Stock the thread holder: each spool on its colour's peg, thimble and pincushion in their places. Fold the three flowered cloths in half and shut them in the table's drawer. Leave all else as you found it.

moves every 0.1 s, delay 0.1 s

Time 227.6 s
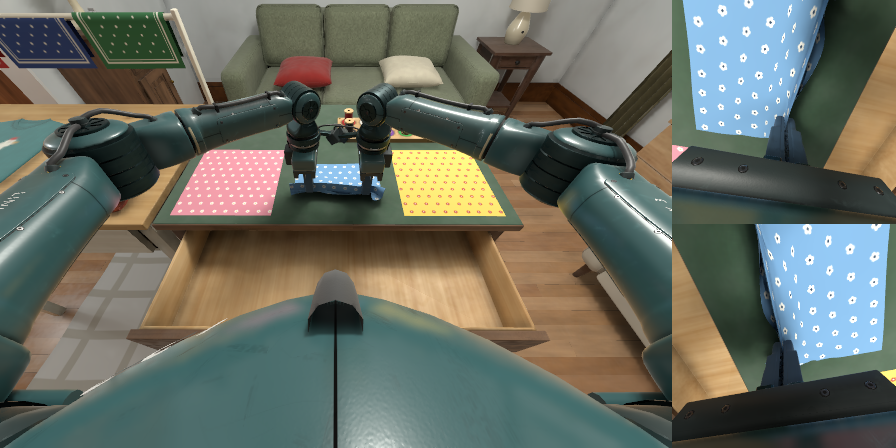C552 R515609360500600499499501600002e573549311 L480608363500600500501500400002e427547310 E500552

R500493500 L500493501
R500493500 L500493500
R500494500 L500494500
R500494500 L500494500
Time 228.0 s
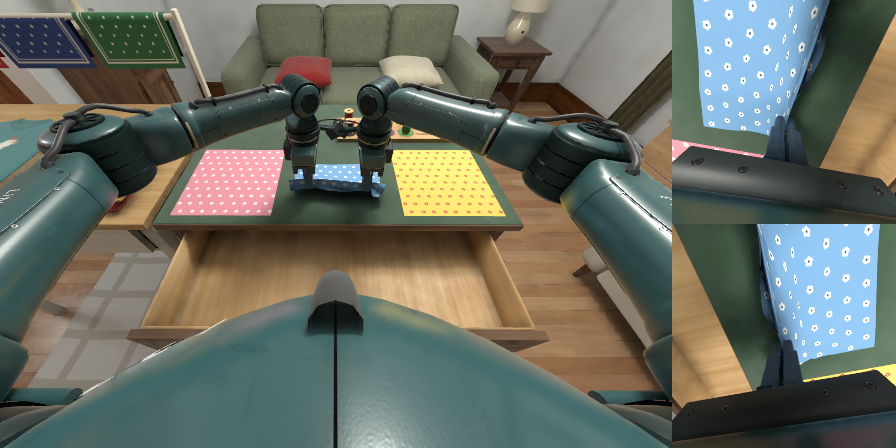C552 R515606360500600499499501600002e573548311 L480605363500600500501500400002e426546310 E500552

R500493500 L500493500
R500493500 L500493500
R500495500 L500494500
R500496500 L500495500
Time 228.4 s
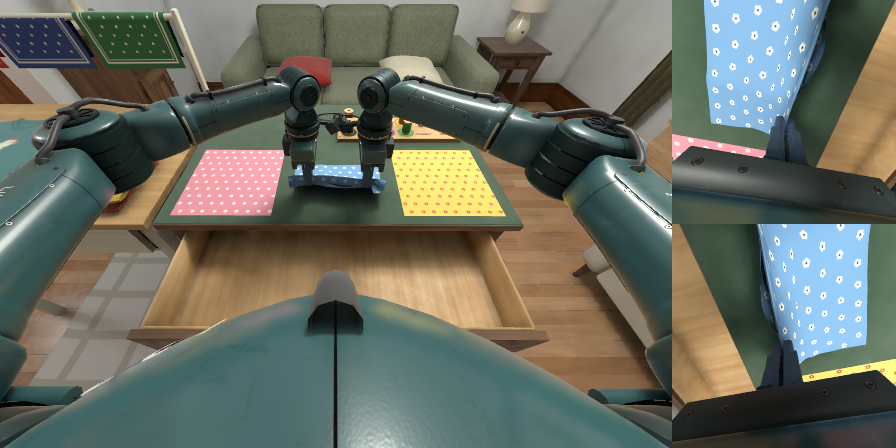C552 R515603360500600499499501600002e573547312 L480602363500600500501500400002e426544311 E500552

R500496500 L500497500
L500498500
R500499500
hold
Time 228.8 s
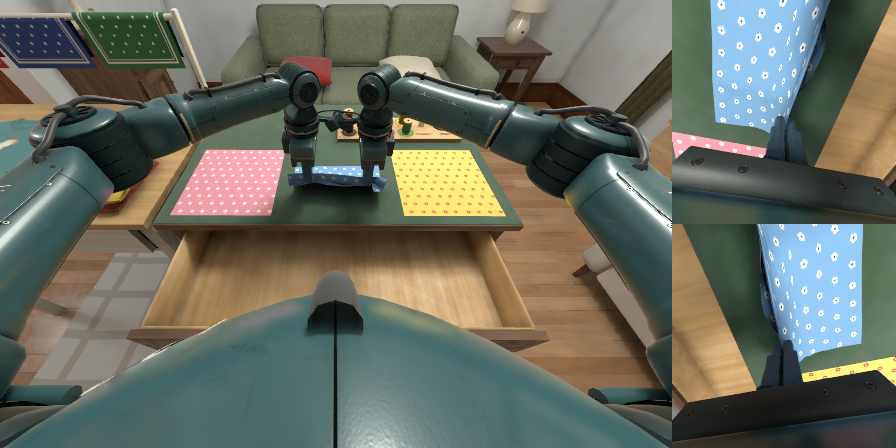C552 R515602360500600499499501600002e573546312 L480601363500600500501500400002e426544311 E500552

hold
hold
hold
hold
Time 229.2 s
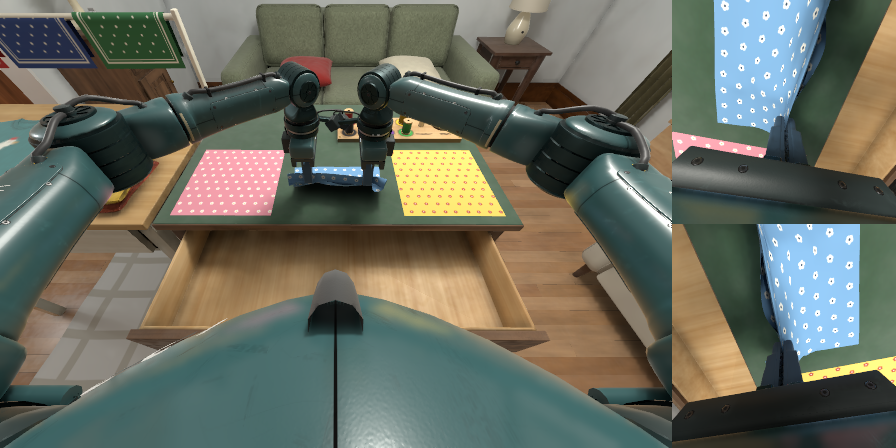C552 R515602360500600499499501600002e573546312 L480601363500600500501500400002e426544311 E500552

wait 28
R500498500 L500497500
R500494501501500500500 L500494501501500500500
R500489502 L500490501
R501485503502500500500 L500486502501500500500
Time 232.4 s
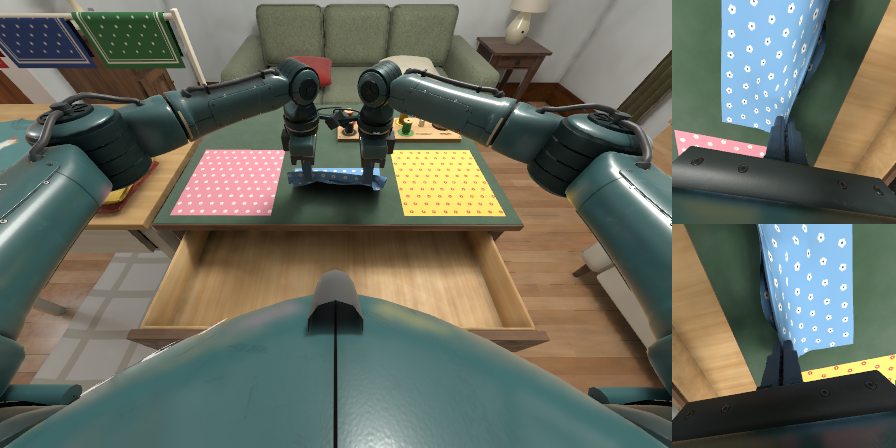C552 R515600361500600500499500600002e573545312 L480599363500600501501501400002e426543311 E500552

R500482504502500500500 L500482502502500500500
R500480504502500500500 L500479503502500500500e498486500
R500478504502500500500e500486501 L500478503502500501500
R500478504502500500500 L500478503502500501500
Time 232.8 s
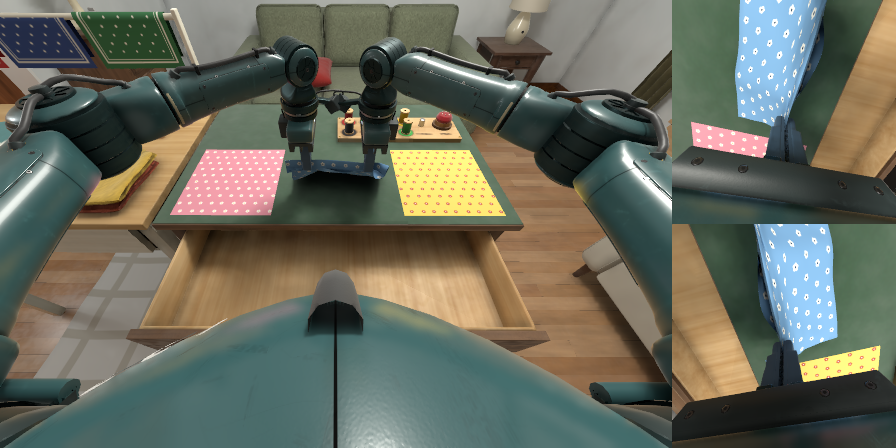C552 R515592362500600503499497600002e573542312 L480590364500600503501503400002e425539311 E500552

R500478505502500500500 L501478503502500500500
R500479505502500500500 L500479503503500500500
R500479506503500500500 L500479504503500500500
R500480507504500500500 L500479507504500500500
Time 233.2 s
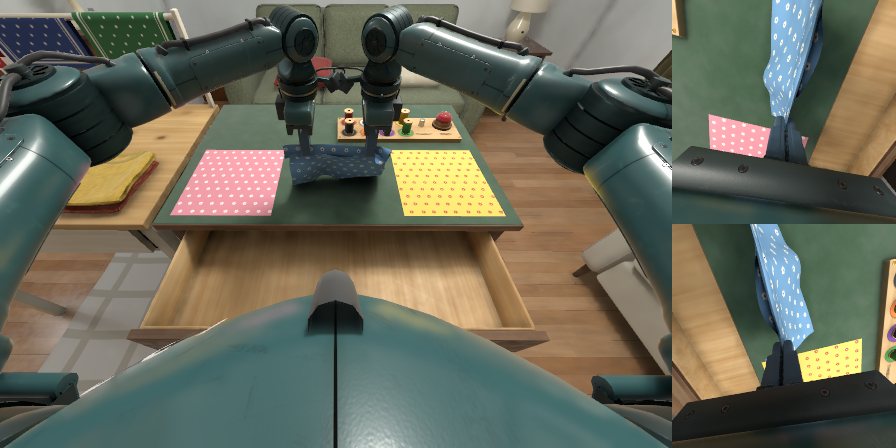C552 R515583364500600507499493600002e573536312 L480581365500600507501507400002e426534311 E500552

R500480510505500500500 L501481510505500500500
R500482513506500500500 L501483513506500500500
R500483516507500500500 L500483515507500500500
R500484517507500500500 L500484517507500500500
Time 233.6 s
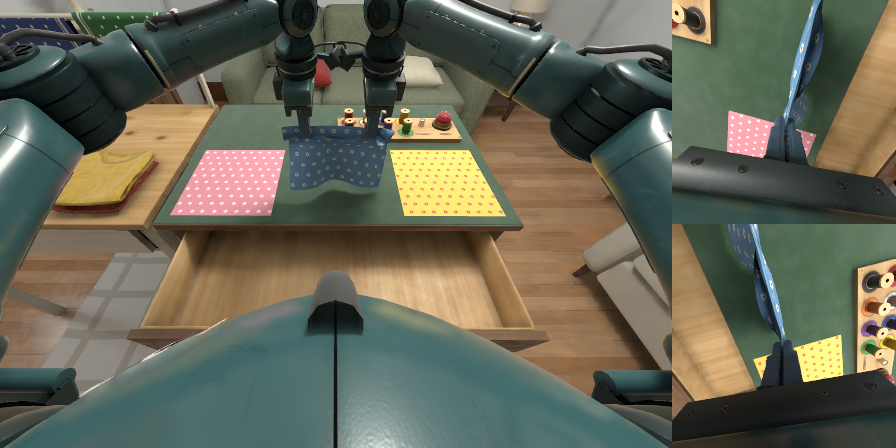C552 R515574369500599515499485599002e572532312 L480573370500599515501515401002e427530311 E500552

R500486518508500500500 L500486519508500500500
R500488520508500500500 L500489520508500500500
R500492521508500500500 L500492521508500500500
R500494522508500500500e494494501 L500495522508500500500
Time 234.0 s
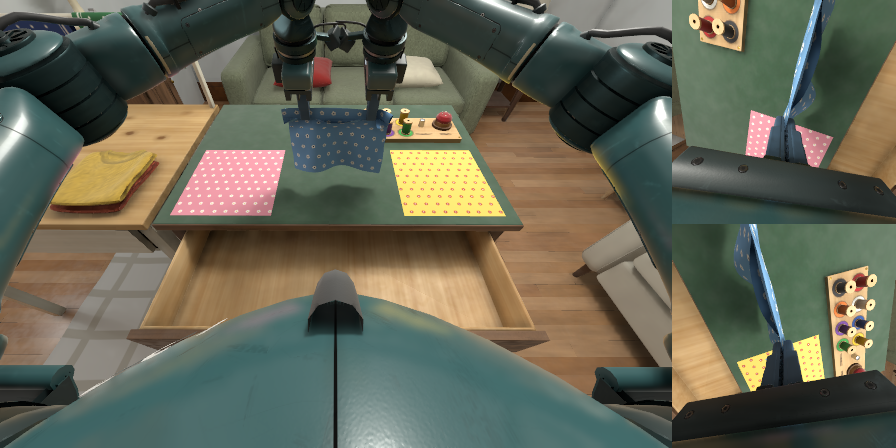C552 R515569377500597524499476597002e570529313 L480568377499597525501525403002e429527311 E500552

R500497524508500500500 L500497523508500500500
R500498524508500500500 L500498523508500500500
R501500521507500500500 L500500521507500500500
R500500518506500500500 L500500518506500500500
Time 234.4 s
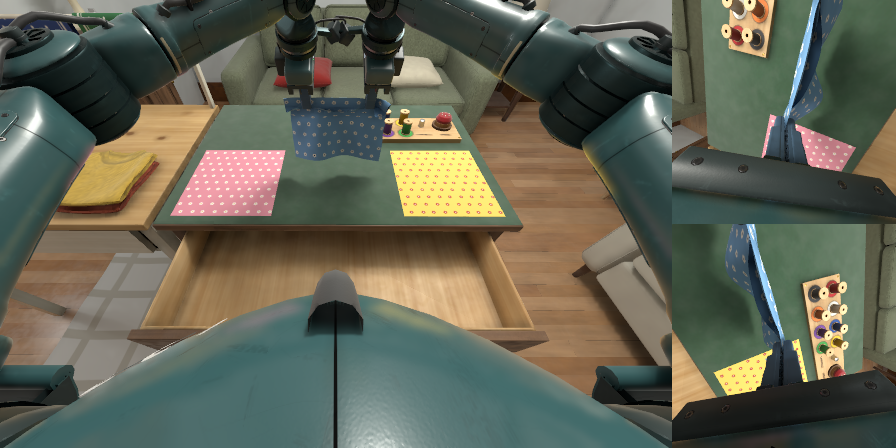C552 R515567388499593537499463593002e567528313 L480566388499593537501537407002e432527311 E500552

R500500513504500500500 L501500512504501500500
R500500508503500500500 L500500508503501500500
hold
L500500501
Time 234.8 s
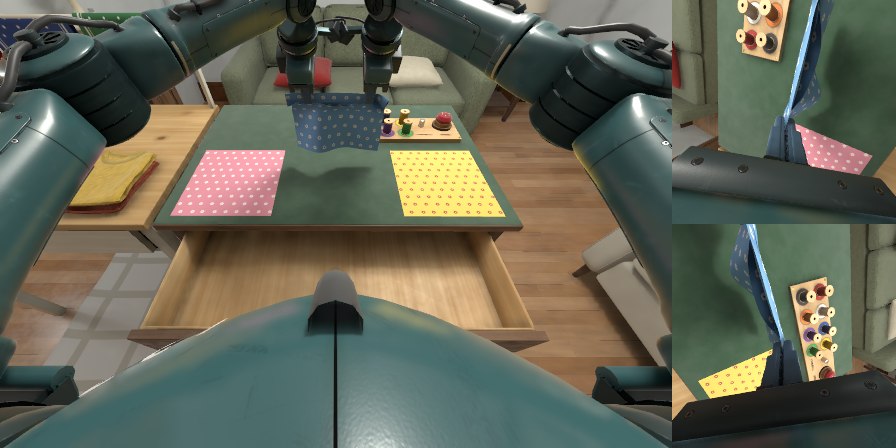C552 R515568393499591542499458591002e564529313 L480566393500591542501542409002e434528312 E500552

hold
hold
hold
hold
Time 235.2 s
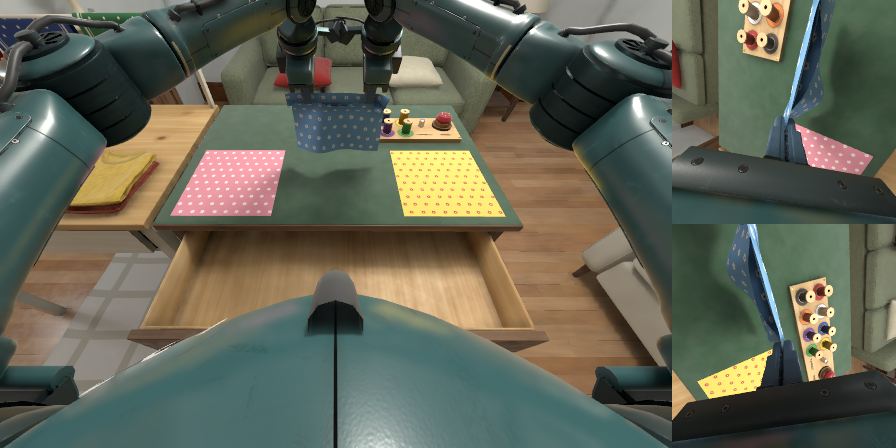C552 R515568393499591542499458591002e564529313 L480566394500591542501542409002e435528312 E500552

hold
hold
hold
hold
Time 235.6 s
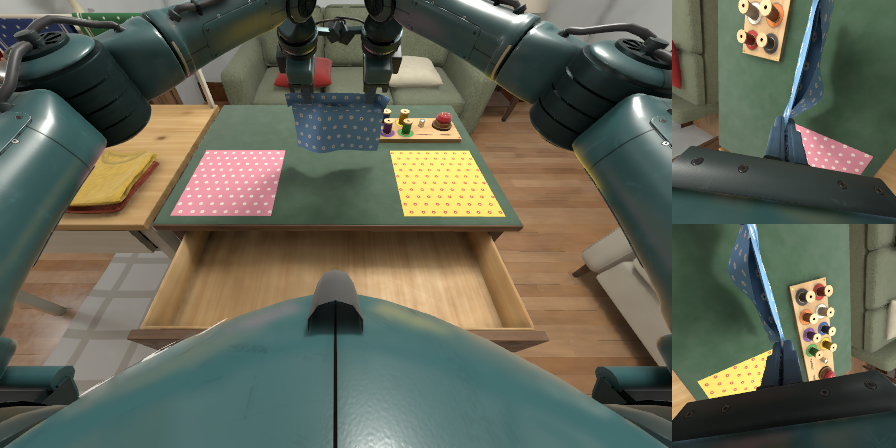C552 R515568393499591542499458591002e564529313 L480566393500591542501542409002e435528312 E500552

hold
hold
hold
hold
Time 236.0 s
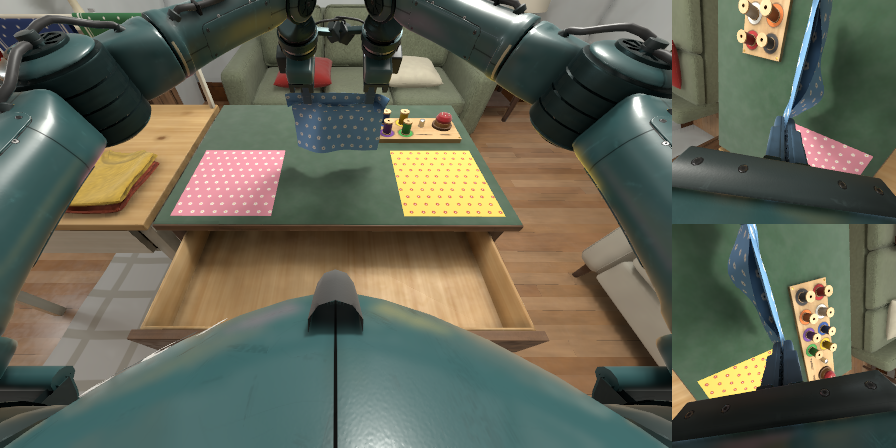C552 R515568393499591542499458591002e564529313 L480566394500591542501542409002e435528312 E500552

hold
R500501501 L500501501
R500503503 L500503502
R500506504501500500500 L500506504501500500500
R500508506502501500500 L500509506502500500500
R500511508502501500500 L500511507502500500500
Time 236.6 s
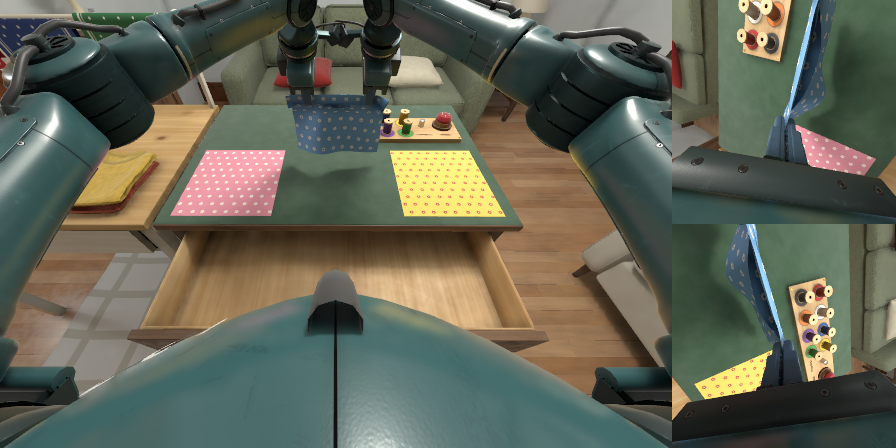C552 R515569394499590543499457590002e564530313 L480568395500590543501543410002e435528312 E500552

R500513509502500500500 L500512508502500500500
R501513509503500499500 L501512509503500500500
R500512509503500500500 L501512509503500500500
R500512509502500500500 L500512509
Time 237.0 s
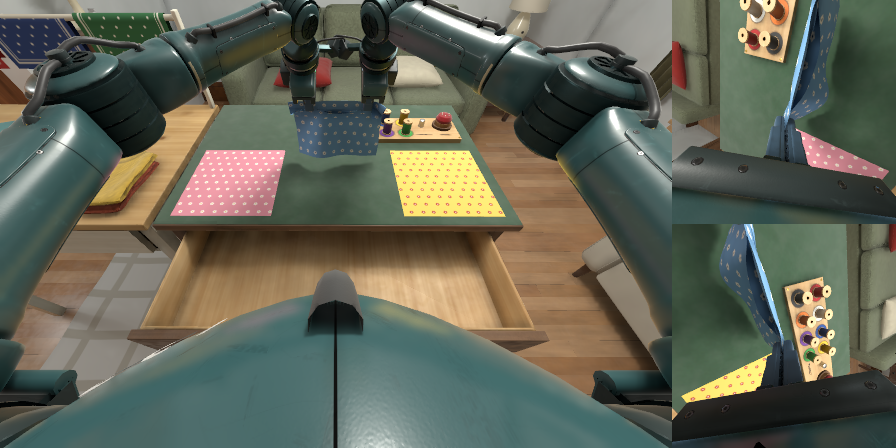C552 R515575398500589546499454589002e562532314 L480573398499589546501546411002e436531312 E500552

R500513508502500500500 L500513508502500500500
R500513507502500500500 L500513506
R500513504 L500513504
R500513501500500500500e499504501 L500513501e501503500
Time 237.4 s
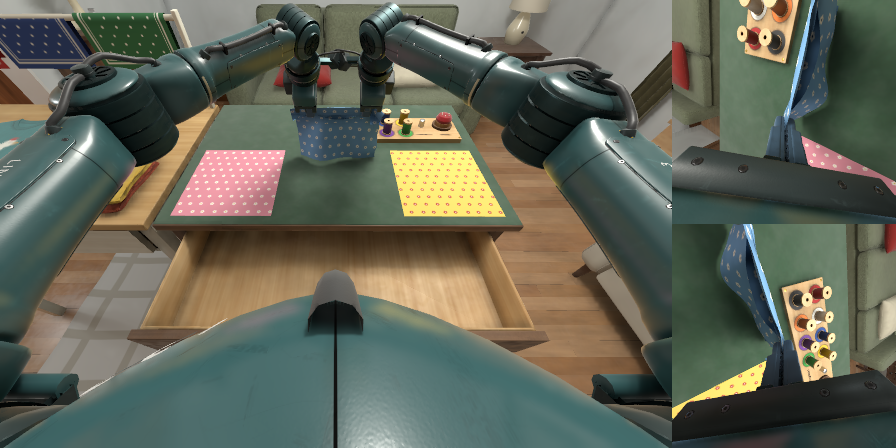C552 R515580401500588548499452588002e560536314 L480579402499588548501548412002e439535312 E500552

R500514498499500500500 L500514498499500500500
R500514495498500500500 L499514495498500500500
R500514494497500500500 L500515493497500500500
R501515494497500500500 L500514493497500500500
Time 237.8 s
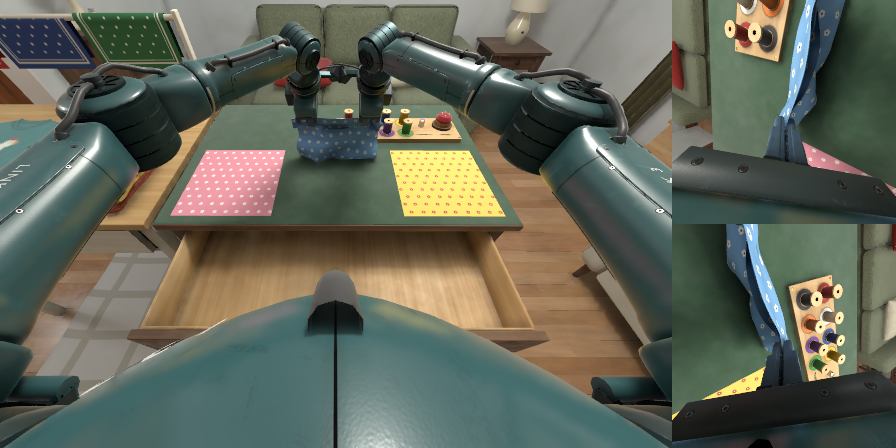C552 R515586400500589546499454589002e560538314 L480585400499589546501546411002e439537312 E500552

R500515493497500500500 L500514493497500500500
R500514492497500500500 L500514493496500500500
R500513491496500500500 L500513492496500500500
R500512490495500500500 L501512490496500500500
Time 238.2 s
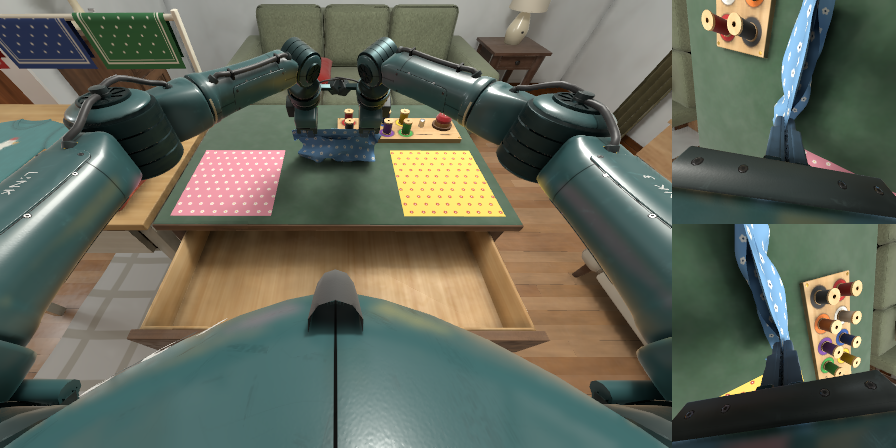C552 R515593397500591542499458591002e561541314 L480591397499591542501542409002e438539312 E500552

R500511489495500500500 L500512488495500500500
R500511487495500500500 L499511487494500500500
R500511487494500500500 L499510487494499500500
R500510487494500500500 L500510487495500500500
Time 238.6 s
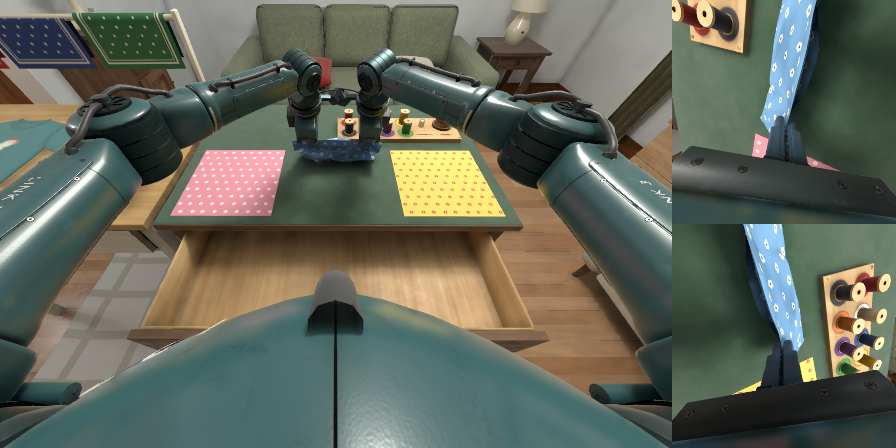C552 R515598391500594535499465594002e562543314 L480596392499594535501535406002e437542312 E500552

R499510487494500500500 L500510486494500500500
R500510487494500500500 L500510486494500500500
R500510487494500500500 L500510487494500500500
R500510486494500500500 L500510487494500500500
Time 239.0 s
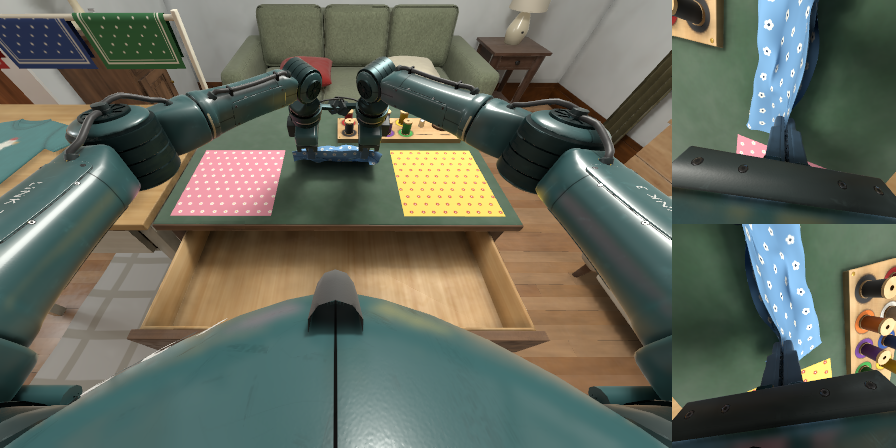C552 R515602386500596526499474596002e563545313 L480601386499596526501526404002e435544312 E500552

R500510486494500500500 L500509486493500500500e498500499
R500509486493500500500e500501500 L500509486493500500500
R500508486492500500500 L500508486492500500500
R499508485491500500500 L500508484491500500500
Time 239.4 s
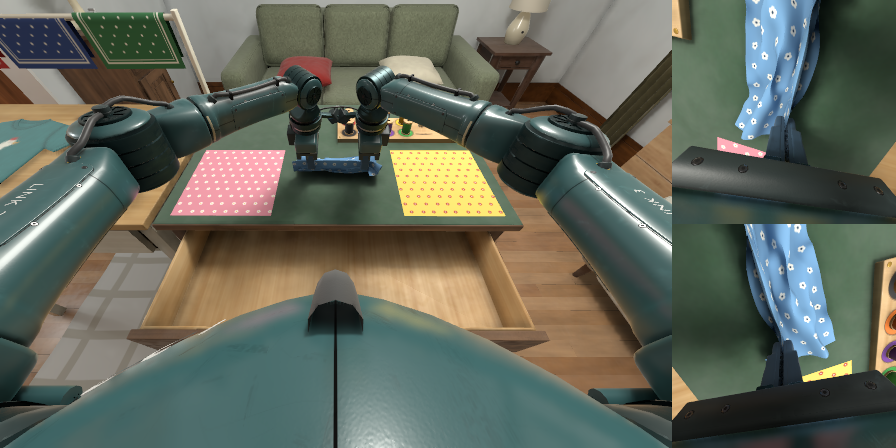C552 R515606380500599517499483599002e564547313 L480605380500599516501516401002e434545312 E500552

R499508484491500501500 L500508485491500500500
R500507486492500501500 L500507486492500500500
R501506489493500500500 L500506488493500500500
R500504492495500500500 L500504492495500500500
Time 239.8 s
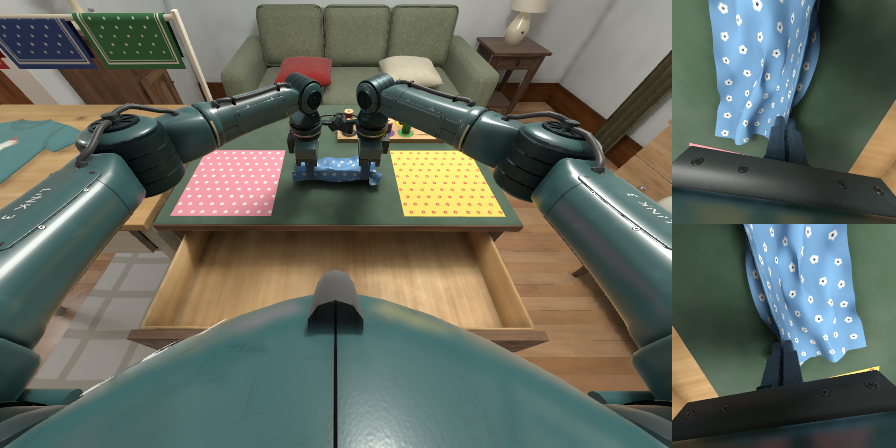C552 R515610373500600504499496600002e563548313 L480608373500600504501504400002e435546312 E500552

R499502495497500500500 L500502495497500500500
R500501497498500500500 L500501497
L500501499
hold
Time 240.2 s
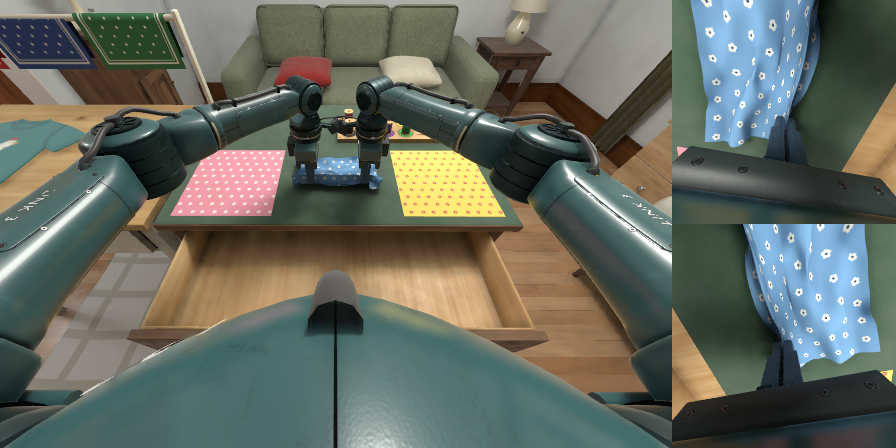C552 R515611371500600499499501600002e563549313 L480609371500600500501500400002e436547311 E500552

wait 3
R500500499 L500500499
R500501498 L500500497
R500501496 L500501495
R500501493 L500501494
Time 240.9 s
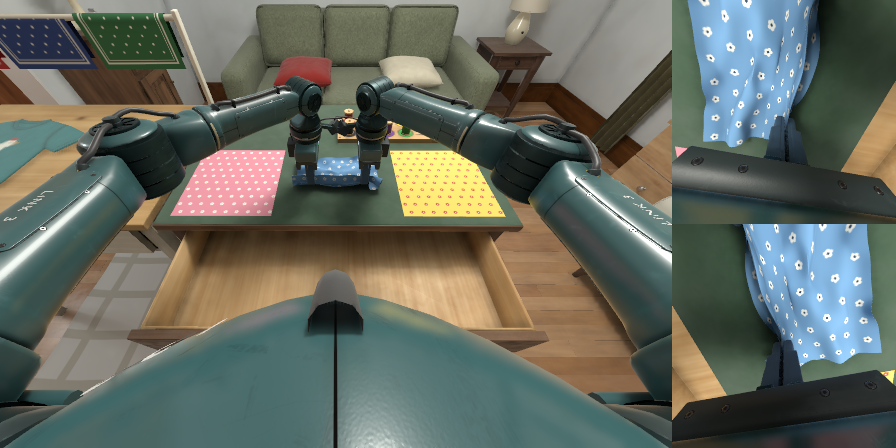C552 R515611370500600500499500600002e563549313 L480609371500600500501500400002e435547311 E500552

R501502492 L499501492
R500502491 L499502491499500500500
R500502492 L500502492
R500501493 L500501493
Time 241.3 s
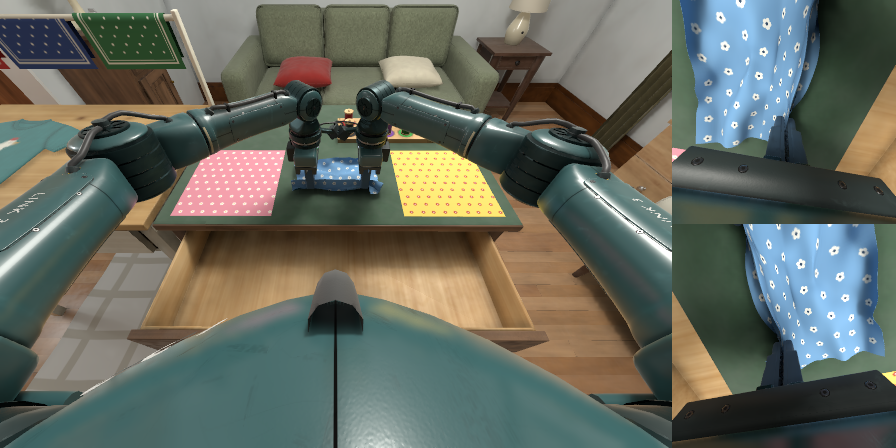C552 R515611367500600500499500600002e567550312 L480610367500600500501500400002e432548311 E500552

R500501495 L500500495
R500500497 L500500497
hold
R500500499500500499500
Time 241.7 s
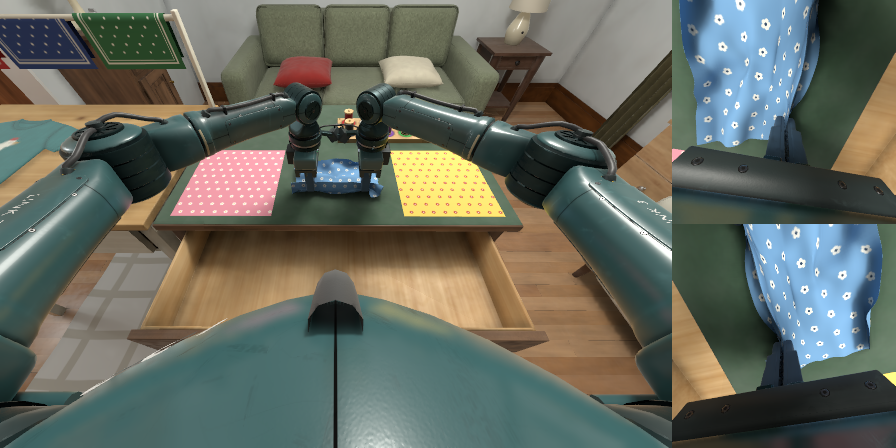C552 R515612365500600500499500600002e569551312 L480610365500600499501499400002e430548311 E500552

R500500500
hold
hold
R500500500500500500515 L500500500500500500517
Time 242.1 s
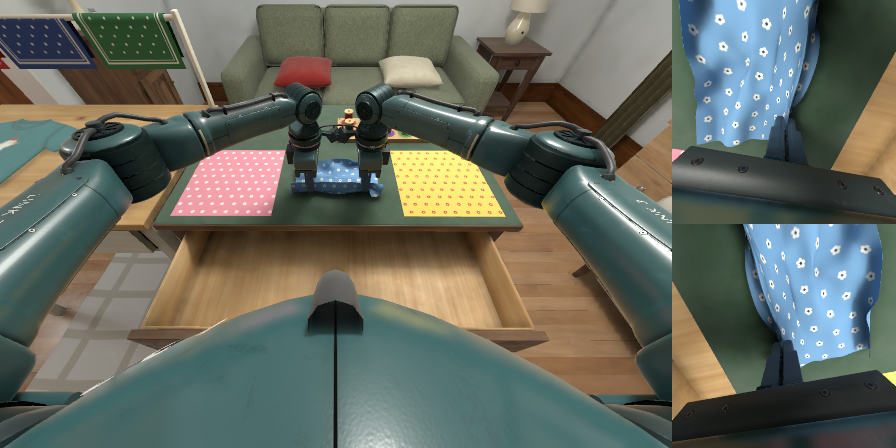C552 R515612365501600500499500600002e568551312 L480610365500600499501499400002e430549311 E500552

hold
hold
hold
R500500500500500500517 L500500500500500500519
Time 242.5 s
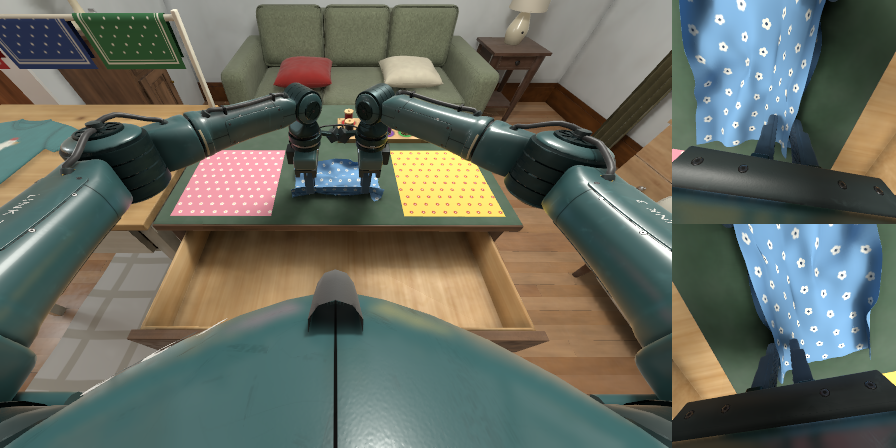C552 R515612365501600500499500600017e568551312 L480610365500600499501499400019e430549311 E500552

hold
R500499500499500500525 L500500500500500500529
hold
R500499500500500501524 L499499500500500500527
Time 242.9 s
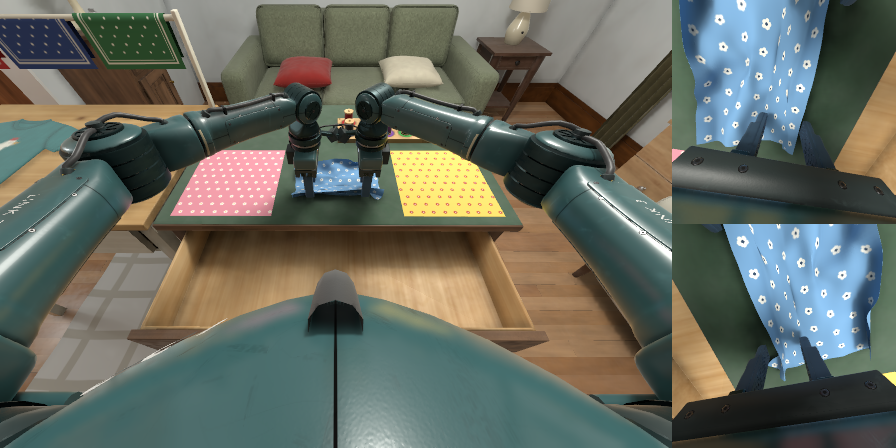C552 R515612365501600499499501600047e568551312 L480610365500600499501499400050e430549311 E500552

hold
R500500500500500500525 L500499500501500500525
R500499500 L500499500
R500498500500499500525 L500498500500500501524
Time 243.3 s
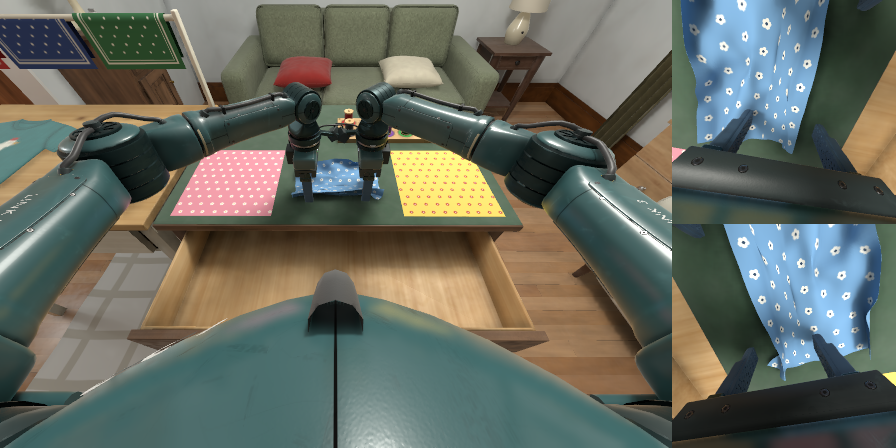C552 R515611365500600499499501600080e568551312 L480610365500600500501500400086e429548311 E500552

R500498500 L500497500
R500498500500500500517 L501497500500500500512
R500497500 L500497500
R500496500 L500497500
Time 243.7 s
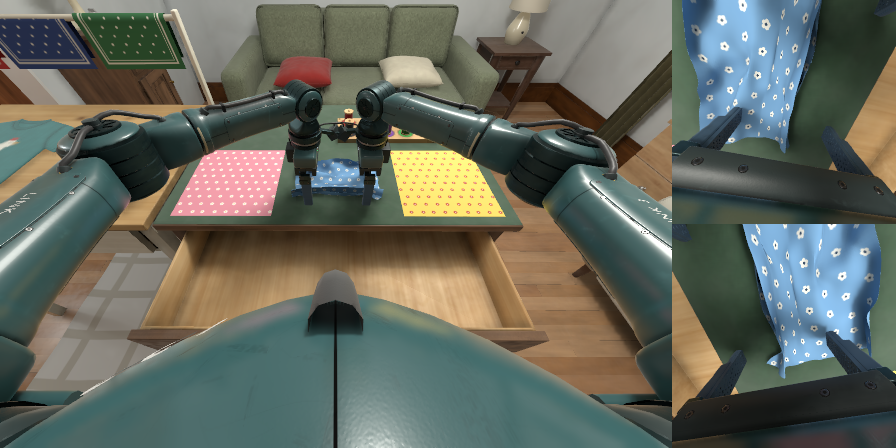C552 R515610365500600499499501600110e568550312 L480609365500600500501500400110e430548311 E500552

R500494499 L500495499
R500493498 L500492498
R500491498 L500490497
R500489497 L500489497
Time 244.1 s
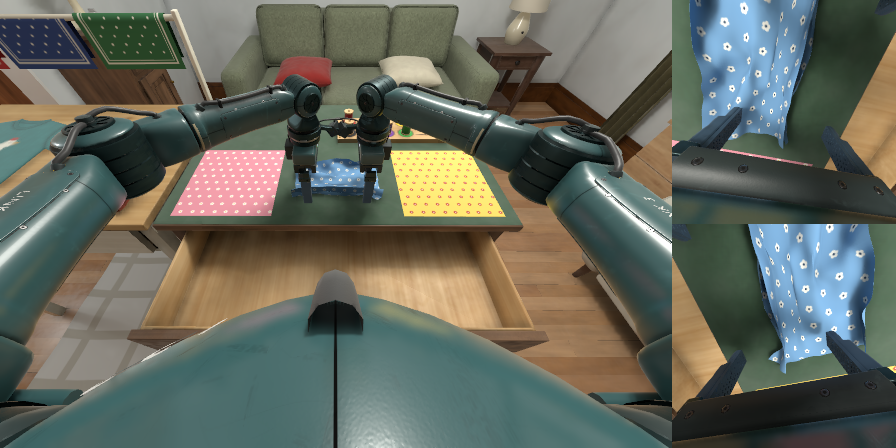C552 R515608364500600499499501600110e569549312 L480606365500600500501500400110e429547311 E500552

R500487497 L500488497
R500487497e503491501 L500488497
R500489497e503491501 L500489497
R500491497 L500491498
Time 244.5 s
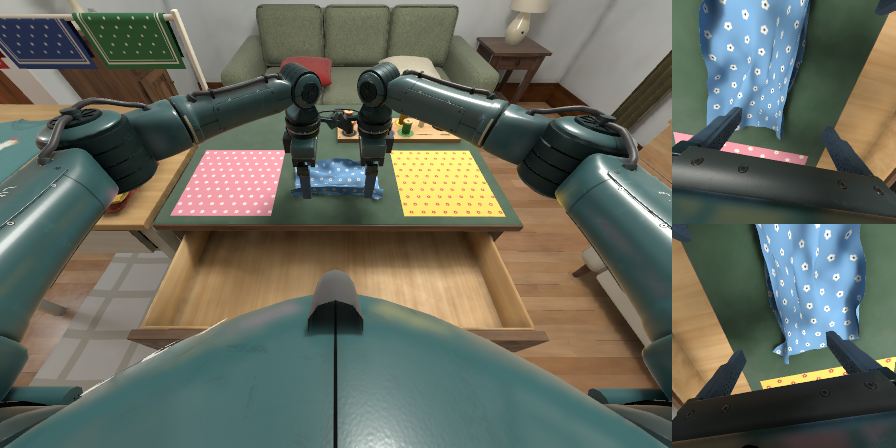C552 R515602363500600499499501600110e570546312 L480601363500600500501500400110e427544311 E500552

R500493498 L500493499
R500495499 L500496499
hold
hold
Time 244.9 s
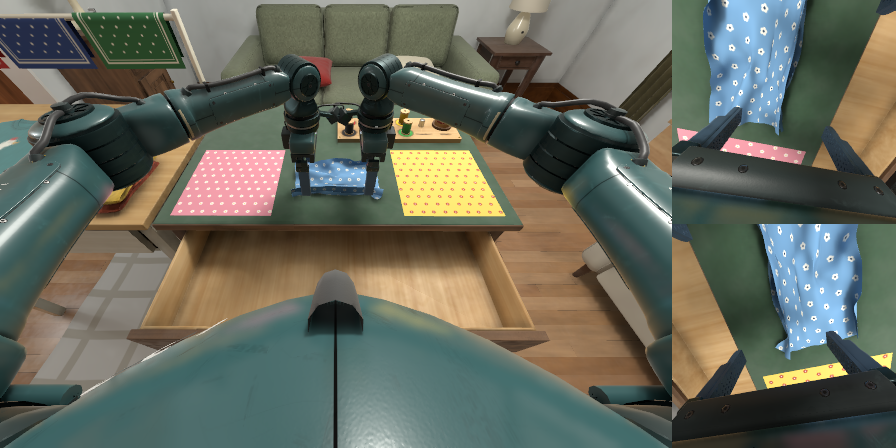C552 R515599363500600499499501600110e571544312 L480598363500600500501500400110e426543311 E500552

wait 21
B499501500
B499504500
B500508500
B500512500
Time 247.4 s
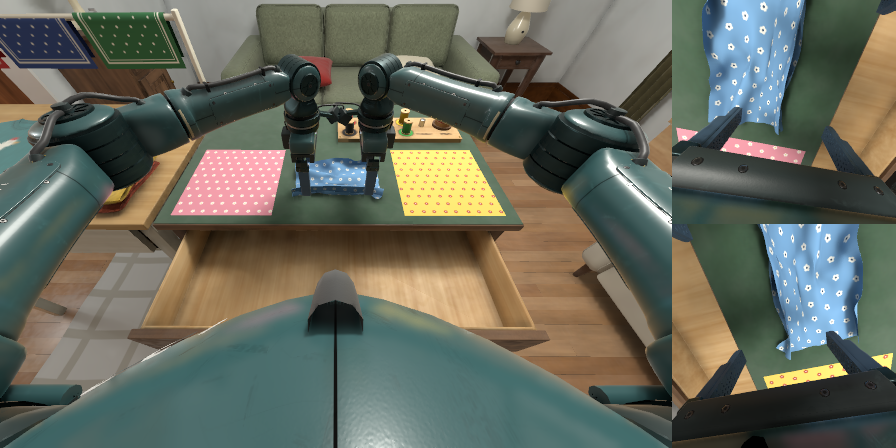C552 R515599363500600499499501600110e571544312 L480598363500600500501500400110e426543311 E500552

B500516500
B500520500
B500524500
B500527499
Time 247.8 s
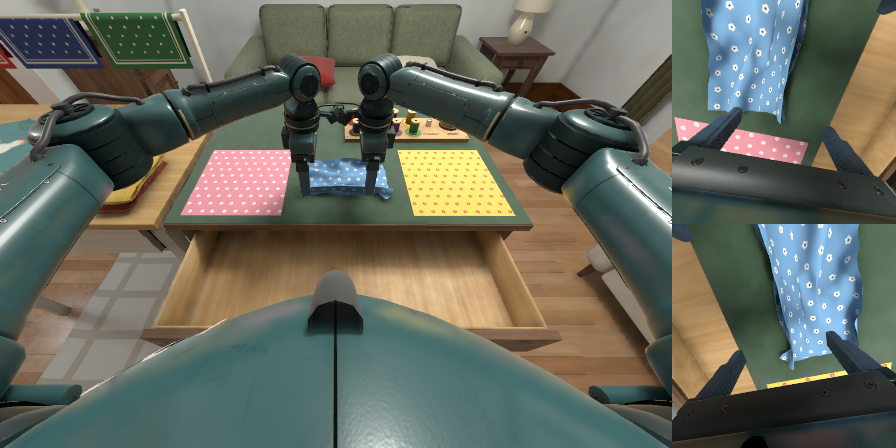C552 R515599363500600499499501600110e571544312 L480598363500600500501500400110e426543311 E500552

B500530499
B500532500
B500534500
B500536499
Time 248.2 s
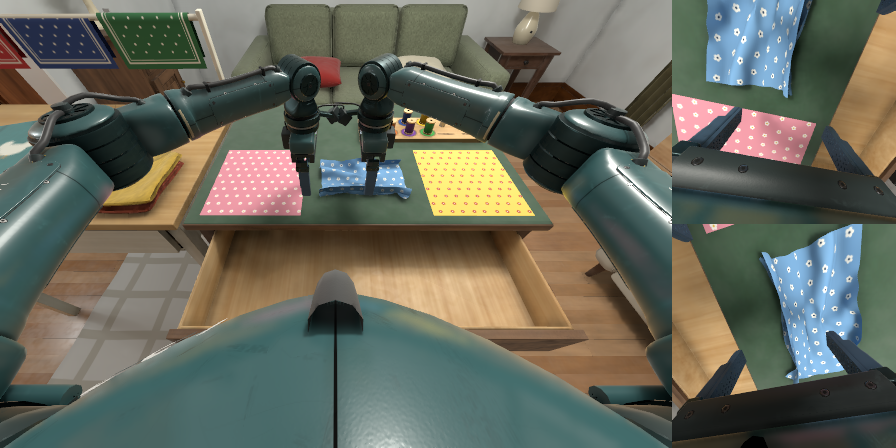C552 R515599363500600499499501600110e571544312 L480598363500600500501500400110e426543311 E500552

B500537499
B500537500
B500537500
B500537500
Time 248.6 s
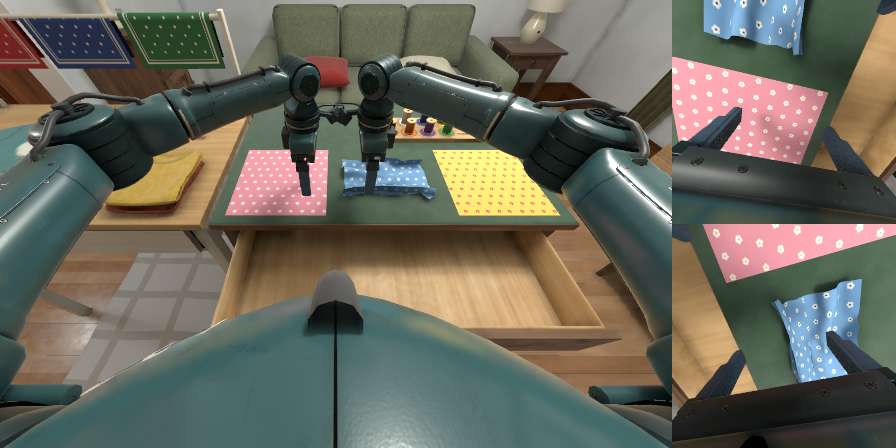C552 R515599363500600499499501600110e571544312 L480598363500600500501500400110e427543311 E500552

B500536499
B500535499
B500533500
B500531500
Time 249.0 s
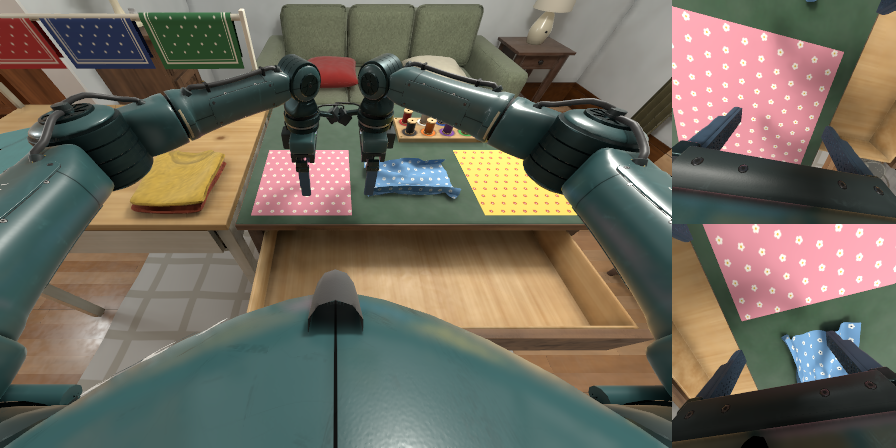C552 R515599363500600499499501600110e571544312 L480598363500600500501500400110e426543311 E500552

B500528500
B500525499
B500521500
B500518500
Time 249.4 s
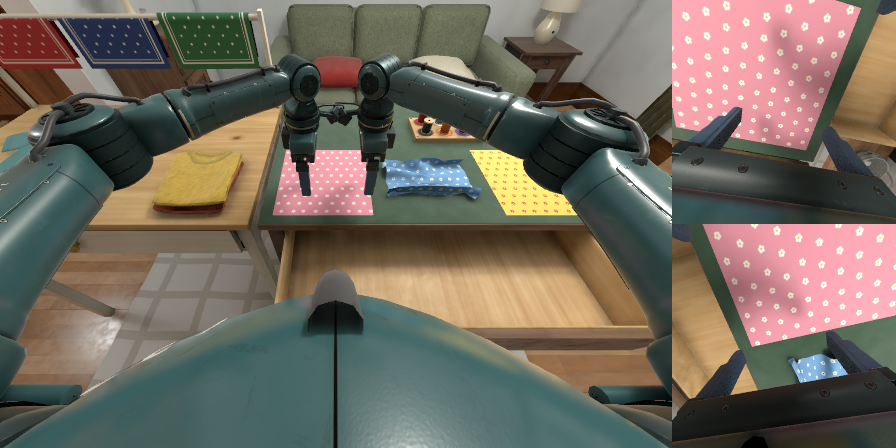C552 R515599363500600499499501600110e572544312 L480598363500600500501500400110e427543311 E500552

B500514500
B500510500
B500506500
hold
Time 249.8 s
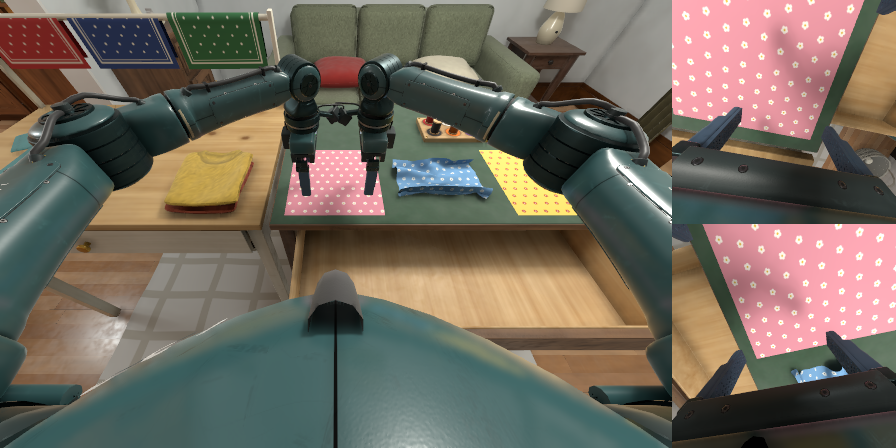C552 R515599363500600499499501600110e571544312 L480598363500600500501500400110e427543311 E500552

hold
R501501502 L499501502
R501503504 L498503504
R502506508 L496506508
